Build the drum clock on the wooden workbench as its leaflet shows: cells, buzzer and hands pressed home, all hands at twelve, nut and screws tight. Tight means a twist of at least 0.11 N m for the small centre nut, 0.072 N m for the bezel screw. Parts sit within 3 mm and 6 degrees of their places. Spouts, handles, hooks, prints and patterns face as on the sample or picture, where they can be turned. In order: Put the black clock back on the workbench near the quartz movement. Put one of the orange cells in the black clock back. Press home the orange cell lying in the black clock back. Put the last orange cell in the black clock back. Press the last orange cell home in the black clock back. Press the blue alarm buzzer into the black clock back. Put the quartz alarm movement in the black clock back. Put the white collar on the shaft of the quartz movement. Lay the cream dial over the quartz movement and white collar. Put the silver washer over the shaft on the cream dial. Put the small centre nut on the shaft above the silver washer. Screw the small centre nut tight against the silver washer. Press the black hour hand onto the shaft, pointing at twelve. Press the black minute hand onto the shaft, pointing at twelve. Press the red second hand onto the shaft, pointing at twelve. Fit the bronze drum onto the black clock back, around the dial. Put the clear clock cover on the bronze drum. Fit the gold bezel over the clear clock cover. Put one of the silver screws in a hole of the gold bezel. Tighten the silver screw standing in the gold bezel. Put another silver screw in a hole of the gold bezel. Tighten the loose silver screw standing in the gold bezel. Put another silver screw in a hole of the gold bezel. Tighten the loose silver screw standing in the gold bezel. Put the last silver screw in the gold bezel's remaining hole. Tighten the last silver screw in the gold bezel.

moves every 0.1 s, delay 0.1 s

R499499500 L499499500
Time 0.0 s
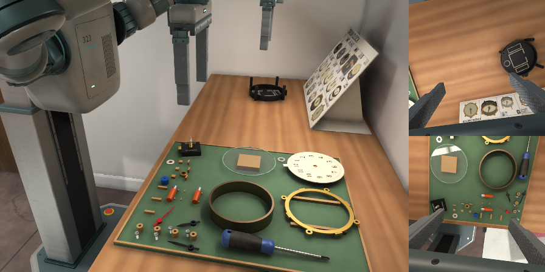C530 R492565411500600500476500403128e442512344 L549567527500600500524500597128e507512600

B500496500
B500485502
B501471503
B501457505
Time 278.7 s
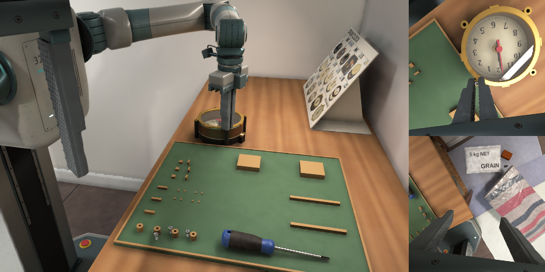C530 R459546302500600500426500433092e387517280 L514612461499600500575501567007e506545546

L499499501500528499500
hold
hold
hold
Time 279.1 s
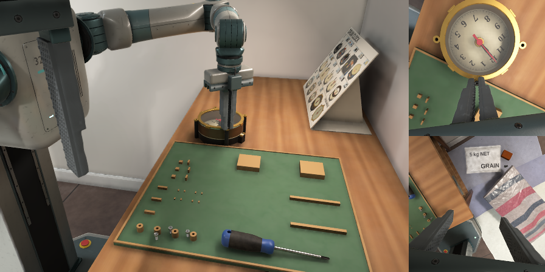C530 R459546302500600500426500433092e387517280 L514612461500600500592500539007e506546546

hold
L499499501500478500510
L499499501500456500506e500497501
L499500501500439501500
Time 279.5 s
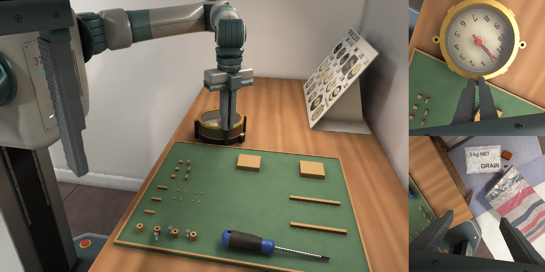C530 R459546302500600500426500433092e387517280 L514612461500600500591500542018e506546546

L499500501500433500500
L499500501500431500500e500497500
L499499501500430500500
L500499501500430500500
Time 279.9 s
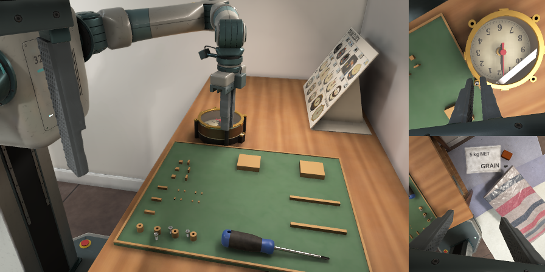C530 R459546302500600500426500433092e387517279 L514613461500600500541500591013e506545546

L499499501500430500500e500495499
L499499501500430500500
L499499501500430500500
L499499501500430500500
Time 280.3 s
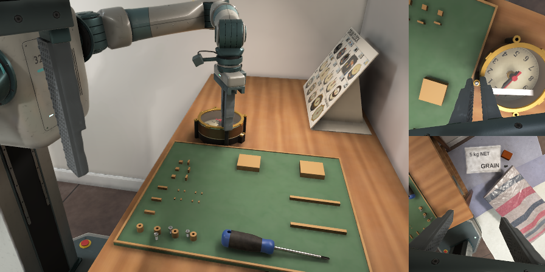C530 R459546302500600500426500433092e387517279 L514612461500600500464500593013e506543546

L500499501500430500500e500497500
L500499501500430500500
L499499501500430500500
L499499501500430500500e500496499
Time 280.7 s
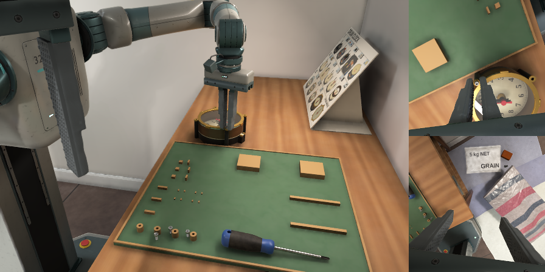C530 R459546302500600500426500433092e387517279 L514612461500600500409500541013e506542546

L499499501500430500500
L499499501500430500500
L499499501500430500500e500496499
L499500501500430500500
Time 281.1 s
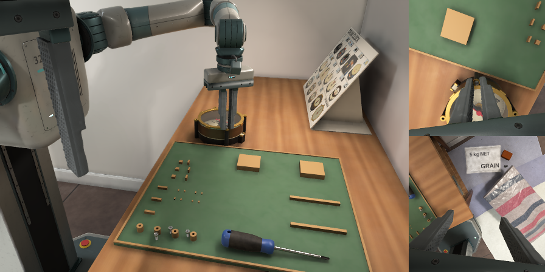C530 R459546302500600500426500433092e387517279 L514612461500600500407500464013e506541546

L500500501500430500500
L499500501500430500500e500495498
L500499501500430500500
L499499501500430500500
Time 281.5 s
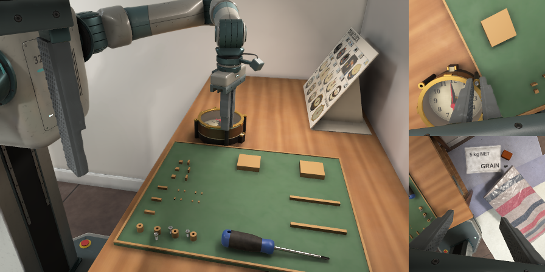C530 R459546302500600500426500433092e387517279 L514612461500600500460500408013e505540546

L499499501500430500500
L499499501500430500500e500495498
L499499501500430500500
L499499501500430501500
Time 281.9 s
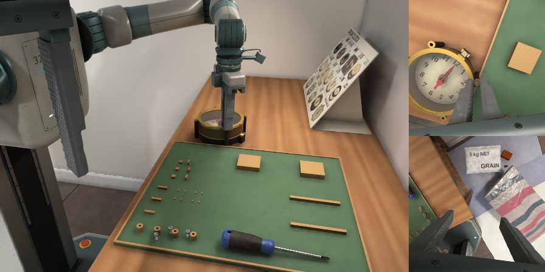C530 R459546302500600500426500433092e387517279 L514612461500600500537500407013e505539546

L499499501500434501500
L500499501500452500500
L500499501501473500500
hold
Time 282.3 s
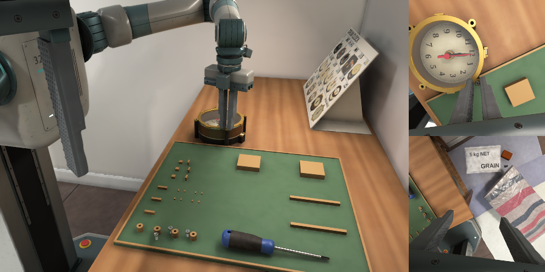C530 R459546302500600500426500433092e387517279 L514612461499600499589500455013e505538546

hold
hold
hold
L499500501499522500487e500499499
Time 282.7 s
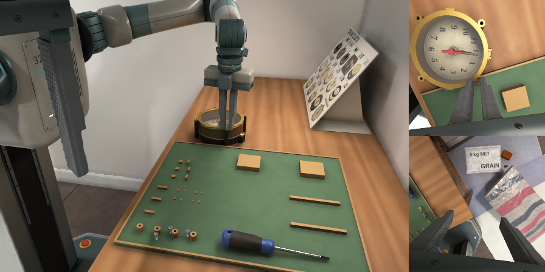C530 R459546302500600500426500433092e387517279 L514612461499600500593501464013e505537546

L499500501499543500500
L499499501499560500500
L499499501499567500500
L499499501499569499500e500504501
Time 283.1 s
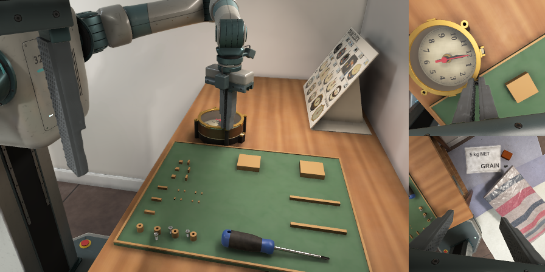C530 R459546302500600500426500433092e387517279 L514612461499600500574500433008e505537546

L499499501499569499500
L499499501499569499500
L499499501499569500500
L499500501499569500500e501505498
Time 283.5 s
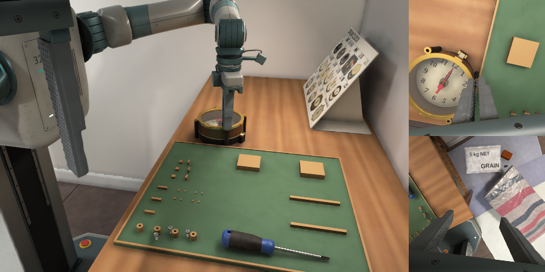C530 R459546302500600500426500433092e387517279 L514612461500600500506500400008e505539546

L499499501499569500500
L499499501499569500500
L499499501499569500500e500504501
L499499501499569500500
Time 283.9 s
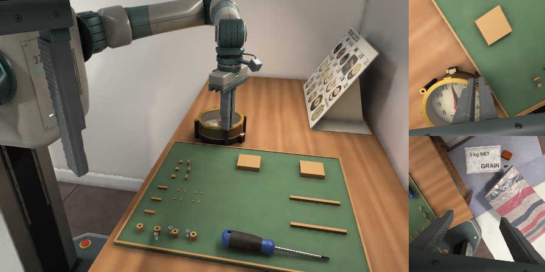C530 R459546302500600500426500433092e387517279 L514612461499600500434500425008e505540546

L499499501499569500500
L499499501499569500500e501504498
L499499501499569500500
L499499501500569500500
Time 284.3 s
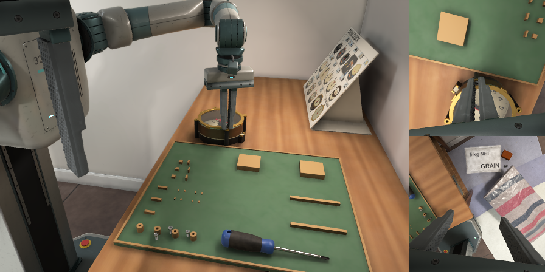C530 R459546302500600500426500433092e387517279 L514612461499600500400499492008e505542546

L499499501500569500500e501503499
L499499501500569500500
L499499501499569500500
L499499501499569500500e500502501
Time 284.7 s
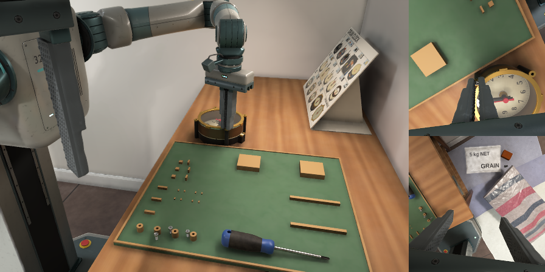C530 R459546302500600500426500433092e387517279 L514612461499600500424499564008e506543546

L499499501499569500500
L499499501499569499500
L499500501499569499500
L499500501499569500500e500503500
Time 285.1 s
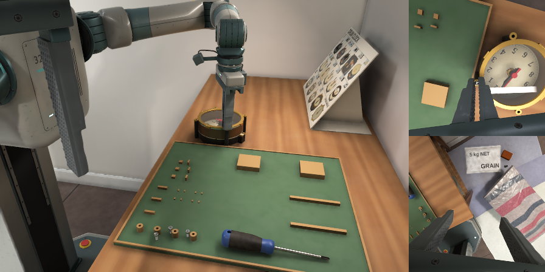C530 R459546302500600500426500433092e387517279 L514612461499600500491500600008e506544546

L499500501500569500500
L499499501500570500500
L499499501500566499500
L499499501500548500500
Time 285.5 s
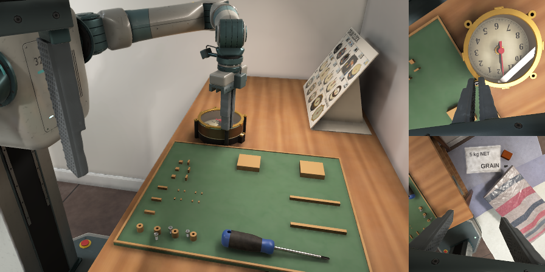C530 R459546302500600500426500433092e387517280 L514612461499600500563501578008e506545546

L499499501500527500500
hold
hold
hold
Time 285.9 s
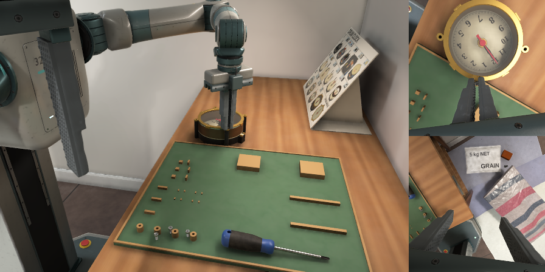C530 R459546302500600500426500433092e387517280 L514612461499600500589501545007e506546546

hold
L499499501499500500510
L499499501499500500506
hold
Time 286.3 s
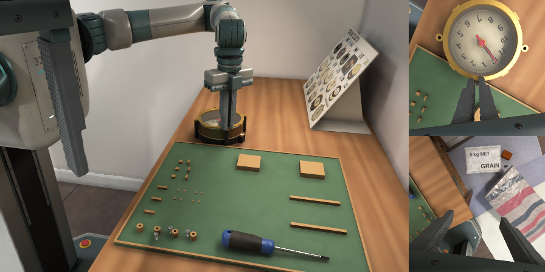C530 R459546302500600500426500433092e387517280 L514612461499600500589501545017e506546546

hold
L500498501
L500493501
L498485496500494500500e502488495
L494476488500485500500
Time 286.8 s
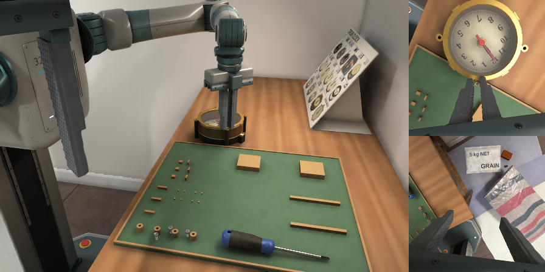C530 R459546302500600500426500433092e387517280 L514612461499600499589501545013e506546546

L487474473500474500500
L479478456500465500500
L474485443501459500500
L471492435501456500500e520484432
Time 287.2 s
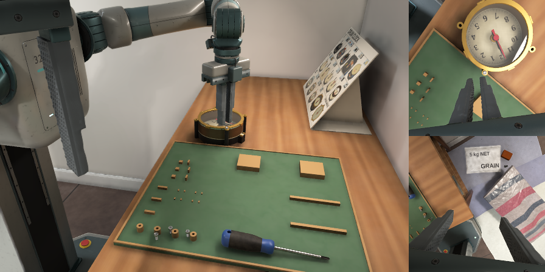C530 R459545302500600500426500433092e387517279 L511605454499600499576501564013e508540539

L470496433500454500500e516484428
L469498433500454500500
L468498434499454500500
L468499433499454500500
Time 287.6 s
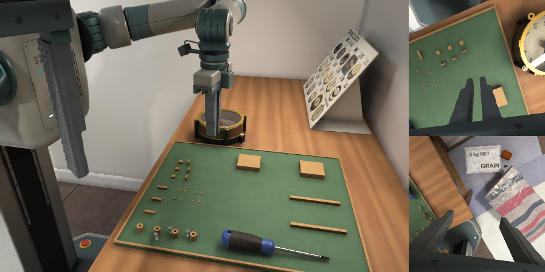C530 R459546302500600500426500433092e387517279 L502603432500600501536500593013e514534516

L469499433499453500500
L469499433499453500500
L469499432499453500500e491489426
L469499433499454500500e487489428
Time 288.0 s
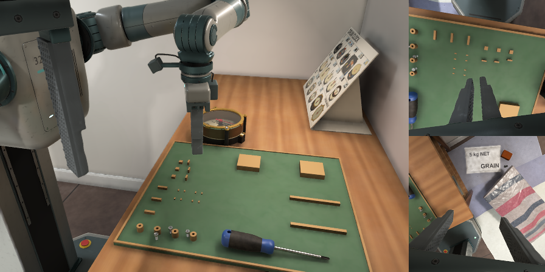C530 R459546302500600500426500433092e387517280 L492603410500600500484500599013e515531492

L469499433500454500500e482489427
L469499433499454500500
L470504434499454500500
L471513437499455500500
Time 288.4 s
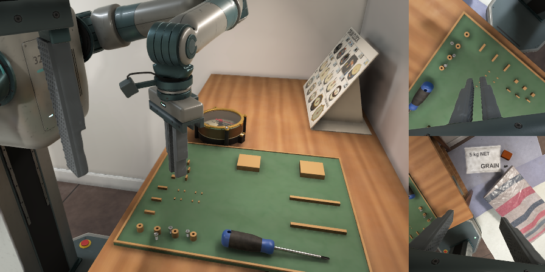C530 R459546302500600500426500433092e387517280 L483603388499600501437499578013e510527468

L475524447499457500500
L482534462499461500500
L489536477499470499500
L495531490
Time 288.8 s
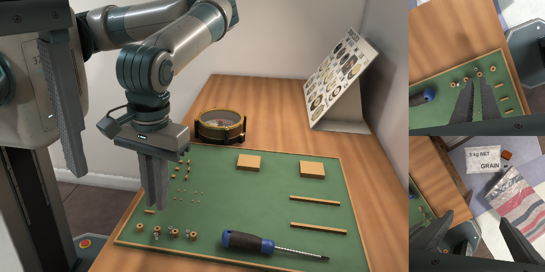C530 R459546302500600500426500433092e387517280 L474609369499600500408499539013e502529449

L498521497
L499511500499498500500
hold
hold
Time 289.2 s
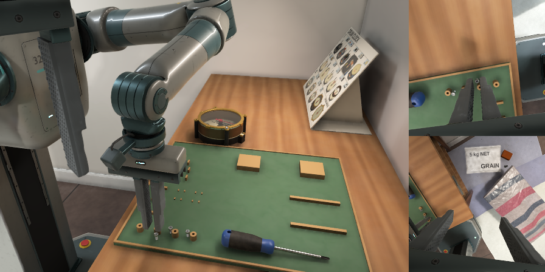C530 R459546302500600500426500433092e387517280 L473618366500600500403500525013e501534445

hold
hold
L499502501500500500503
L500505501
L500509501
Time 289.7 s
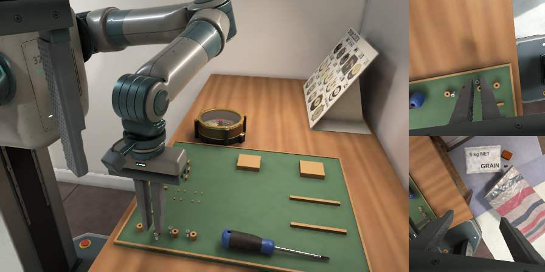C530 R459546302500600500426500433092e387517280 L473618366499600500403500525016e501534445

L500512501
L499512501
L499510501
L499508501
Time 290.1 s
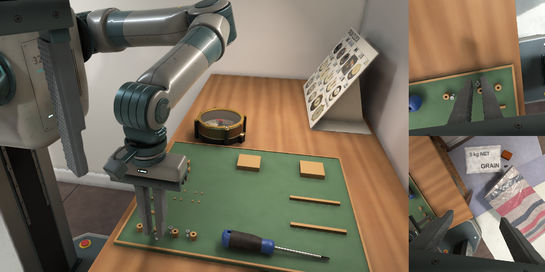C530 R459546302500600500426500433092e387517280 L473622366499600500403499525016e502536445

L499506501
hold
hold
hold
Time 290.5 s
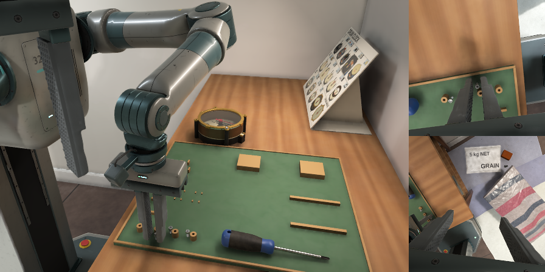C530 R459546302500600500426500433092e387517280 L473624366499600500403499525016e502538444

hold
L499499501500500499484
hold
hold
hold
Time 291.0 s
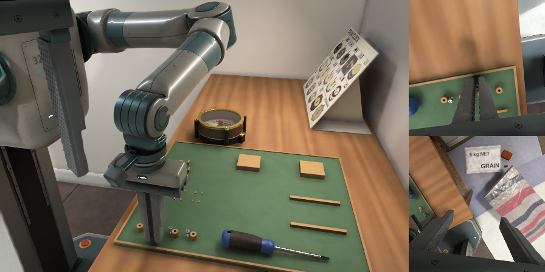C530 R459546302500600500426500433092e387517280 L473624366500600500403500525008e502538444

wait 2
L500496501
L500491501
L500479501500498500500
L499464502500496500500
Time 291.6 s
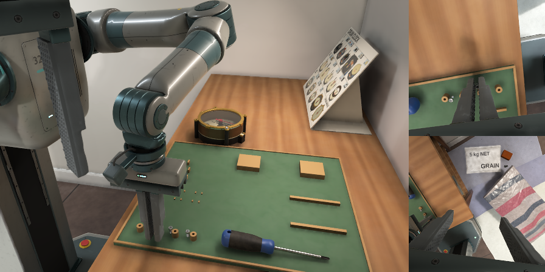C530 R459546302500600500426500433092e387517280 L473623366500600500403500525008e501537444

L500452507500490500500
L503446516500482500500
L507452531500474500500
L512463547500469501500e513467545
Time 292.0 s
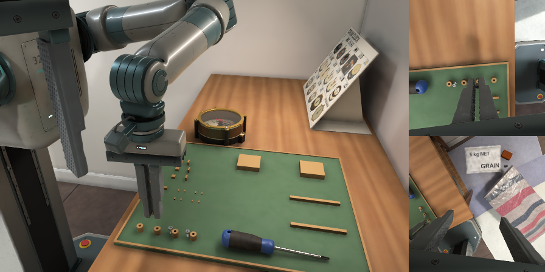C530 R459546302500600500426500433092e387517280 L474608368500600500401501512008e501529447

L514476560500467501500
L516487568500466501500
L516495571501466500500
L517498571501465500500
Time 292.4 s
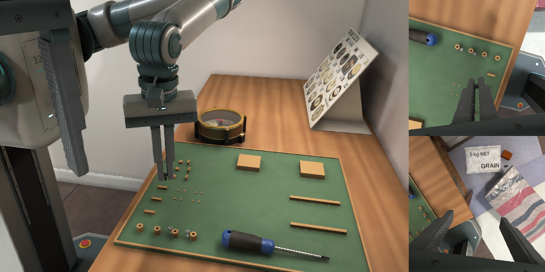C530 R459546302500600500426500433092e387517280 L479601387500600499403500475008e506519464

L517500572501465500500
L517500572501465501500
L517500572501466501500
L517500572501466501500e499492571
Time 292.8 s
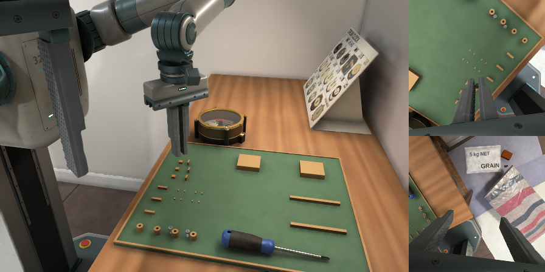C530 R459546302500600500426500433092e387517279 L484601410500600499421500439008e510515486

L517499571501466500500
L517499571501465500500
L517499571501465500500
L517499572501466500500
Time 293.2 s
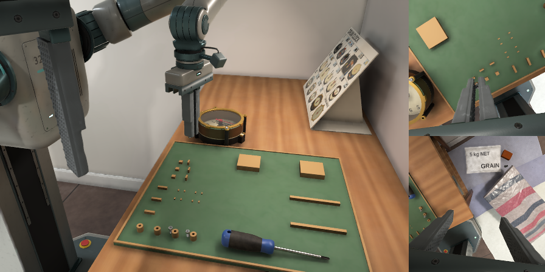C530 R459546302500600500426500433092e387517280 L490601433500600499450499414008e509512511

L517500572501466500500e480502574
L517499571500466500500e475503574
L516500571500465500500
L516500571501465500500
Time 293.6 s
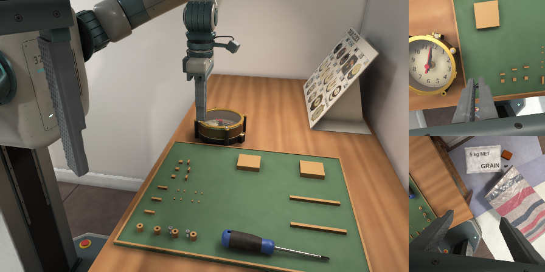C530 R459545302500600500426500433092e387517279 L496601456500600499487499401008e503513536

L517500571501466500500
L517500571501466500500e461515565
L517501571501466500500e459517560
L516502569501467500500e458519556
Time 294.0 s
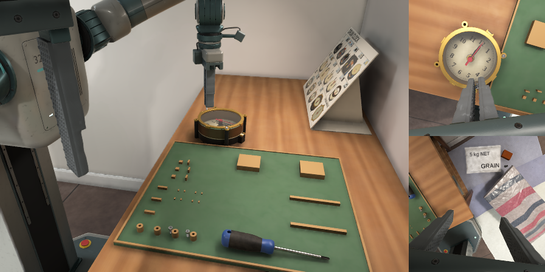C530 R459546302500600500426500433092e387517279 L503601482500600499530499405008e488519565

L514506561501471500500e463521547
L511512549501477500500
L508514533501485500500
L504513518501492499500
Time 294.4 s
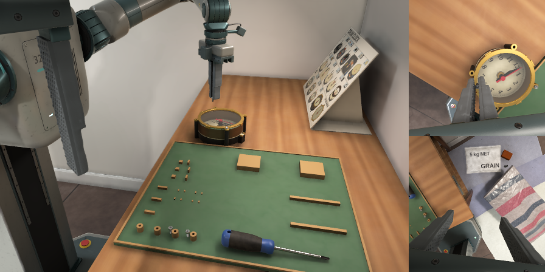C530 R459545302500600500426500433092e387517279 L506604498499600499555500416008e478524577

L501509507
hold
L499502500
L499501500
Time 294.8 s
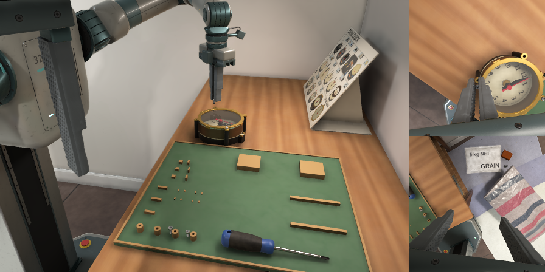C530 R459546302500600500426500433092e387517279 L507607501500600500558500419008e476527579

hold
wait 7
L500500500
L502502500
L503504501
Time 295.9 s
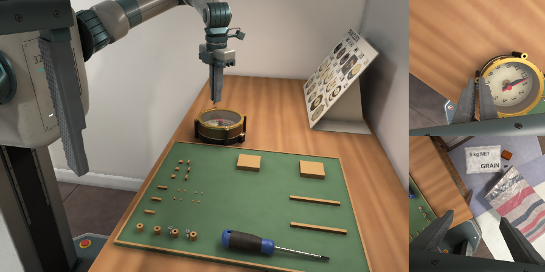C530 R459545302500600500426500433092e387517279 L507607501500600500558500419008e476527579

L502505501
L501505501
L500506500
L500506500500500501500
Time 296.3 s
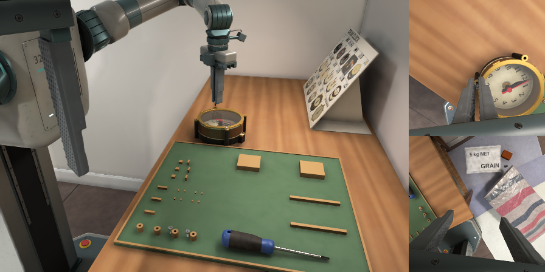C530 R459545302500600500426500433092e387517279 L508609501500600500558500419008e477528579

L500506500
L500506501
L499506501
L499505501
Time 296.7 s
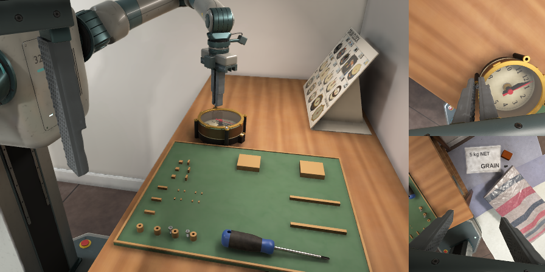C530 R459545302500600500426500433092e387517279 L508611501499600500558501419008e478529578

hold
hold
hold
L499500499500500499510
L499500499500500499505
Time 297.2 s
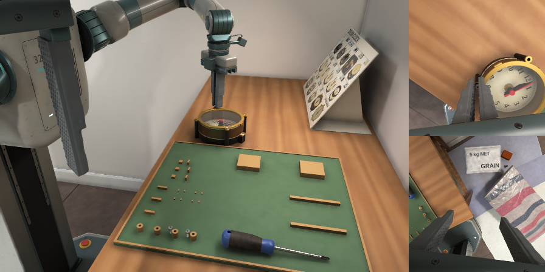C530 R459545302500600500426500433092e387517279 L508612501499600500558501419008e478529579

hold
L499499501500500500500
L499499501500497500500
L499499501500493500500
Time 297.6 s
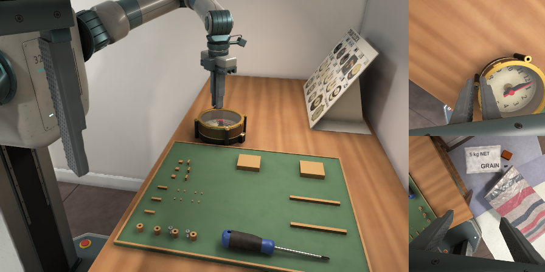C530 R459546302500600500426500433092e387517279 L508612501500600500558500419013e478529578

L499499500500489500500
L499499500500487500500
L498499500500486500500e501497498
L498499500500486500500
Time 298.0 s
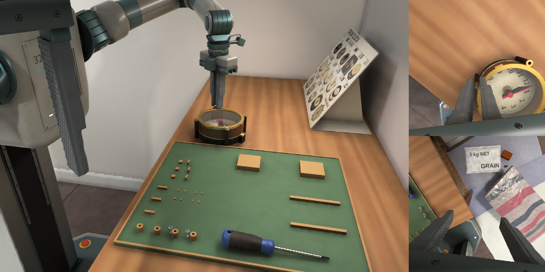C530 R459545302500600500426500433092e387517279 L508612501500600500566500425013e478529578

L498499500500486500500
L498499500500486500500
L498500500500485500500
L498500500500485500500
